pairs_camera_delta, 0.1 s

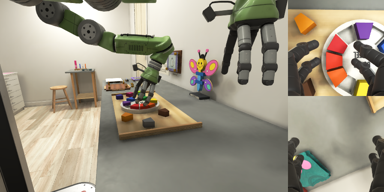R 214 -51 322, 2 96 27, 28 -26 92, 126, tips 18 -74 147, 18 74 147, -18 74 147, -18 -74 147. L -19 16 668, -41 90 15, -23 -26 94, 61, tips 18 38 146, 18 -39 147, -18 -38 146, -18 39 146. Base. Camera 258, -2 -96 -27

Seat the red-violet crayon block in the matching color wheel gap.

R: position x=+0 y=+0 z=+0 index index_x=+0 index_y=+0 index_z=+0 middle middle_x=+0 middle_y=+0 middle_z=+0 ring ring_x=+0 ring_y=+0 ring_z=+0 | L: position x=-15 y=-27 z=+39 rotation rx=-0.2 ry=+9.5 rz=+3.0 grip=+1 thumb thumb_x=+0 thumb_y=+0 thumb_z=+0 index index_x=+0 index_y=-1 index_z=+0 middle middle_x=+0 middle_y=+0 middle_z=+0 ring ring_x=+0 ring_y=+0 ring_z=+0 | base forward=+0 left=+0 turn_left=+0.0
